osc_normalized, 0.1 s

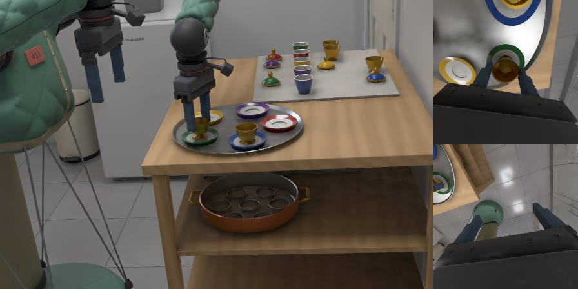R 513 -431 243, 0 0 -100, 0 -100 0, 110. L 610 -154 54, 0 0 -100, -34 -94 0, 55. Base. Camera 973 -1500 594, -22 89 -40, 98 19 -9

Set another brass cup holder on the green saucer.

[0.000, 0.000, 0.000, 0.000, 0.000, 0.000, -1.00, 0.000, 0.000, 0.000, 0.000, 0.000, 0.000, 0.19, 0.000, 0.000, 0.000]
